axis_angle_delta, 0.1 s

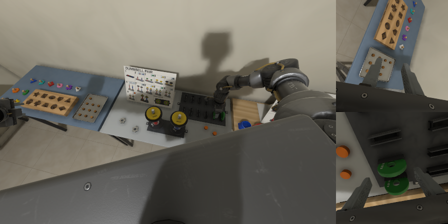R 427 -482 90, -9 -19 -98, 90 -44 0, 86. L 538 609 393, 65 28 -71, 76 -25 60, 40. Base. Head -14 62. Camera 113 -15 861, 46 -11 -88, -24 -97 0

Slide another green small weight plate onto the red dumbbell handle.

right position: 0.2 0.2 -1.4; rotation: 0.68 -0.16 -0.71 0.7
left position: 0.0 0.0 0.0
base: 0.0 0.0 0.0
